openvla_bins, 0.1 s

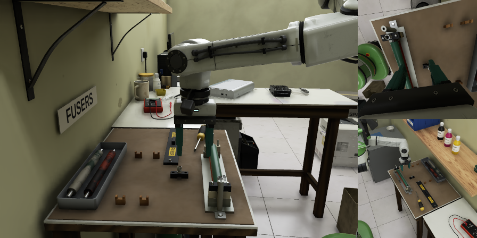R 37 75 726, 0 95 31, -100 -1 4, 58. Base. Camera 398, 0 -95 -31

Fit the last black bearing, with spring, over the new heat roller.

120 131 142 128 128 128 158 128 128 128
